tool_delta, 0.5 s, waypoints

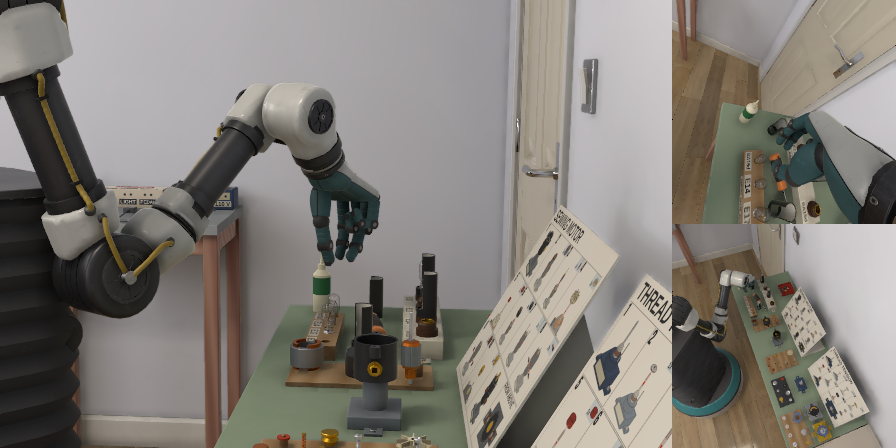R 4 246 1338, 1 100 0, 55 0 83, 26, tips 15 26 125, 24 67 125, 6 67 126, -10 40 66, -22 39 59. Base. Camera 357, 0 15 99, 100 -1 0

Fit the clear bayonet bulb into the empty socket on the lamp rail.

R505498563501501499501t500500500i500500500m500501500r500500500l500500500 B500500500
